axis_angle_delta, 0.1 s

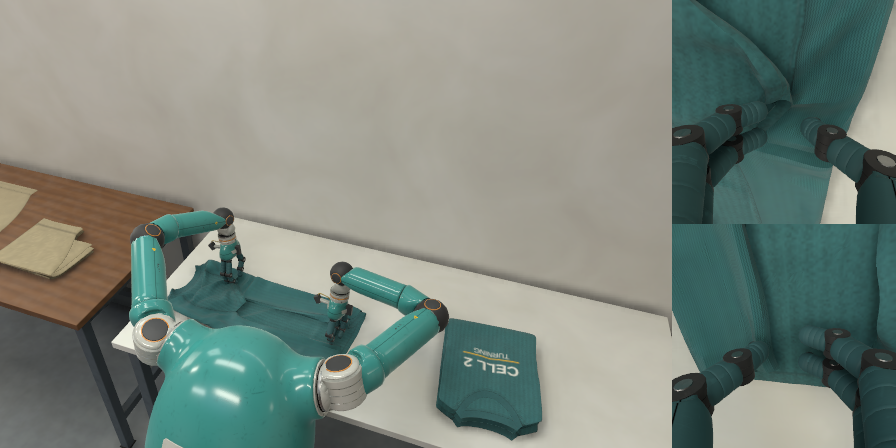R 422 -103 33, -18 2 -98, 98 -9 -19, 22, tips 0 -21 146, 12 20 147, -12 19 146. L 552 311 47, -9 -15 -99, 99 -10 -7, 25, tips 0 22 146, 12 -21 147, -12 -21 146. Base. Camera -655 -458 1319, 76 25 -60, 33 -94 2

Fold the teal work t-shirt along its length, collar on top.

right position: 1.0 -0.1 0.0; rotation: -0.07 -1.00 -0.01 3.8; thumb: 0.0 0.0 -0.1; index: 0.0 0.0 -0.1; middle: 0.0 0.0 0.0
left position: 1.0 0.0 0.2; rotation: 0.18 -0.98 0.00 3.0; gripper: 2.5; thumb: 0.0 0.1 0.0; index: 0.0 0.0 0.0; middle: 0.0 0.0 0.0
base: 0.0 0.0 0.0
